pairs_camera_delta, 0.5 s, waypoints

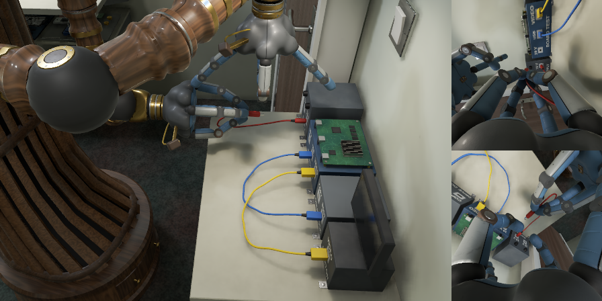R 80 -133 871, 0 72 69, 5 -69 72, 24, tips 0 -22 162, 146 0 157, 0 22 162, -149 0 155. L 35 -88 919, 100 7 1, -7 99 13, 1, tips 0 10 179, 12 0 179, 0 -10 179, -9 0 179. Camera 679, 0 -72 -69

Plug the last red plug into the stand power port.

R: position x=-5 y=-10 z=-10 rotation rx=+0.0 ry=-0.1 rz=+0.2 grip=-1 thumb thumb_x=+0 thumb_y=+1 thumb_z=-1 index index_x=+0 index_y=+0 index_z=+0 middle middle_x=+0 middle_y=-1 middle_z=+0 ring ring_x=+3 ring_y=+0 ring_z=+2 | L: position x=+0 y=+0 z=+0 grip=-1 thumb thumb_x=+0 thumb_y=-11 thumb_z=-6 index index_x=-17 index_y=+0 index_z=-10 middle middle_x=+0 middle_y=+16 middle_z=-9 ring ring_x=+14 ring_y=+1 ring_z=-9
